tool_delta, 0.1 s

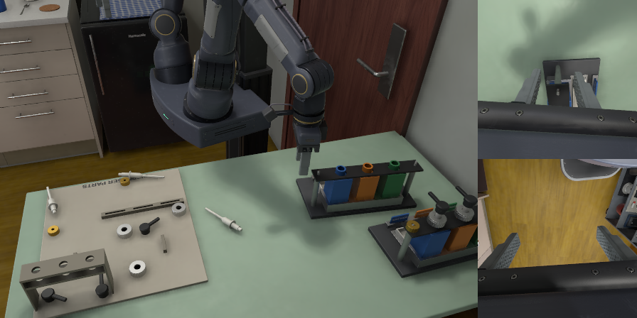R -461 470 1425, 0 100 0, 47 0 -88, 110. L 156 617 766, 1 100 -1, -1 1 100, 46. Base. Camera 775, 0 62 78, 100 -1 0

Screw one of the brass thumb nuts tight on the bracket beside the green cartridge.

R500500500500500500500 L557492506500500506500 B500500500
